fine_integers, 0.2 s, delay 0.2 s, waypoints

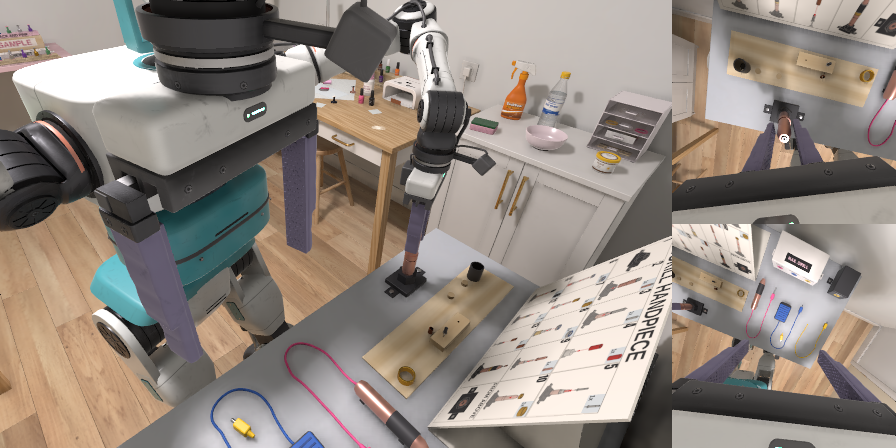R 388 -208 356, 0 0 -100, 0 -100 0, 128. L 409 210 120, 0 0 -100, 11 -99 0, 34. Base. Camera 556 -362 588, -39 69 -61, 85 52 4
38778,-20791,35569,-31414,-2,-5,12800,40945,21041,11974,-31350,-1700,-72,3360,0,0,0

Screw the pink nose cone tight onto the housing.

38771,-20772,35547,-31412,0,-6,12800,40949,21092,12054,-27739,-14822,-105,3360,-36,-6,1
